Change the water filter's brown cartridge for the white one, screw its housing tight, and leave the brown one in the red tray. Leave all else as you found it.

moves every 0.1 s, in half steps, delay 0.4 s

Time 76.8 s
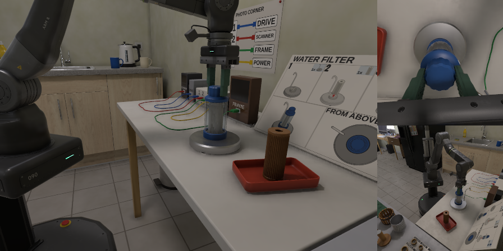C518 R523527406501600500462500593046e436435413

R496498501500602500500
R495498502500602500500
R495498502500602500500
R495498502500602500500
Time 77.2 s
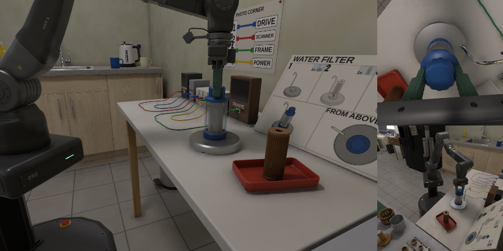C518 R523527405501600500539500592046e436435413

R495498502500602500500
R497498503500600500500
R497498503500592500500
R497498503500582500500
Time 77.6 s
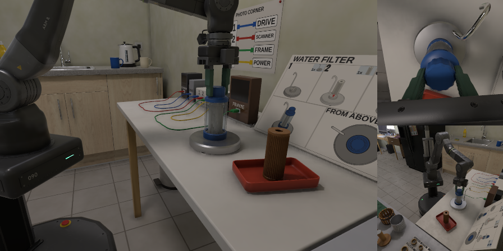C518 R523527405501600500592500539046e436435413

R497498503500568500500
R497498503500556500500
R497498503500544500500
R497498503500532500500
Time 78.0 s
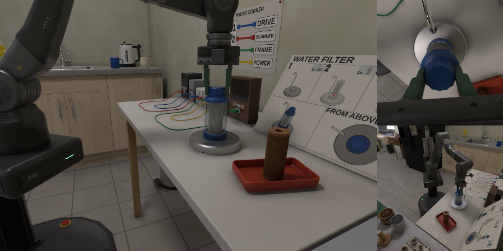C518 R523527405500600499595500469046e436435413

R499498502502522501500
hold
hold
R500498500500506500521
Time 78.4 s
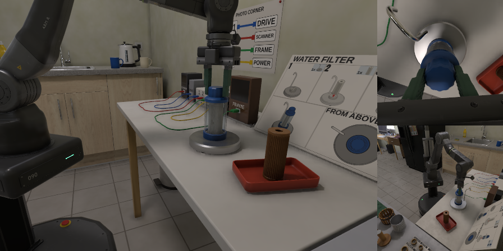C518 R523527405500600499578500438046e436435413

hold
hold
hold
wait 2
R496494499
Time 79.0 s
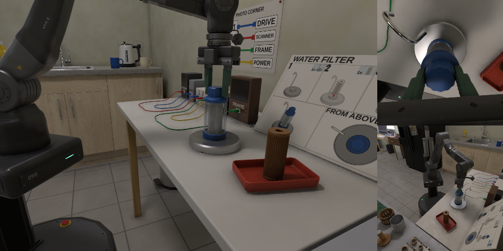C518 R523527406500600499575500434046e437436413

R496476499
R496456499503502497500
R491446495508504488500
R485444488516508478500
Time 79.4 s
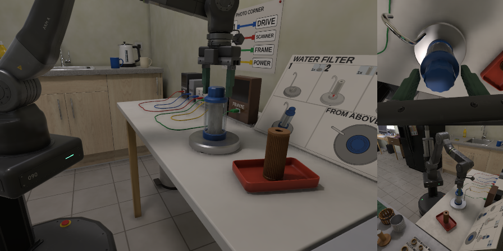C518 R523527406500600500574500432067e437436413

R478452484524510468500
R475460481529512464500
R470466481532514462500
R469468479532514462500
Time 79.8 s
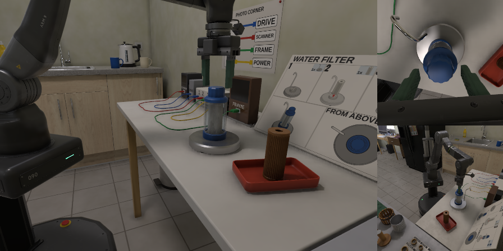C518 R522518405506600504572498431067e428430410

R467470478533512465500
R467472478533510465500
R469476479527508471500
R475478481520506479500
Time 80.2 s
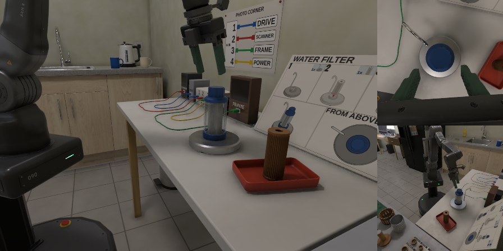C518 R516510401533591523564496423067e410422404

R484488490512504489500
hold
hold
hold
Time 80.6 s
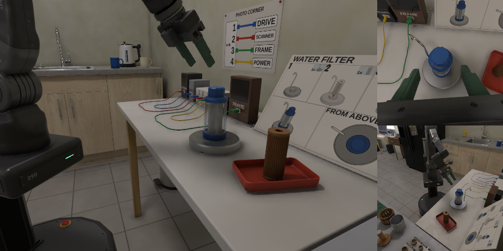C518 R510505396555574538558499418067e398418401

hold
hold
hold
R497500501
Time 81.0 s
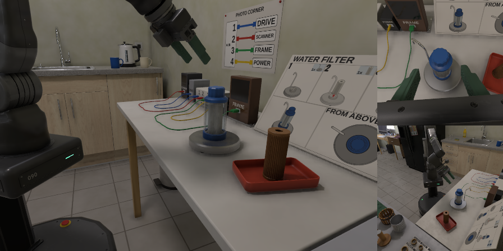C518 R509504396558571540557500418067e397418401

hold
hold
R500500500
hold
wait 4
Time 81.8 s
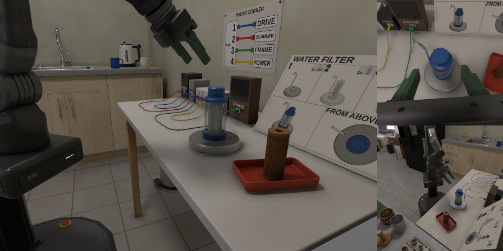C518 R509504396558571540557500418067e397418401

hold
hold
hold
hold
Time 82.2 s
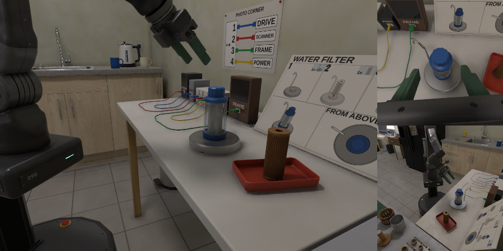C518 R509504396558571540557500418067e397418401

hold
hold
hold
hold
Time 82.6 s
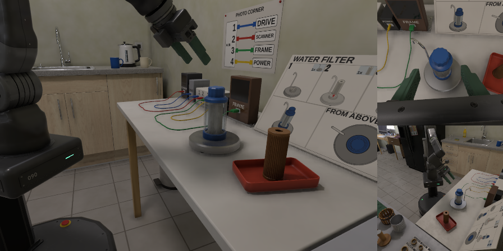C518 R509504396558571540557500418067e397418401

done
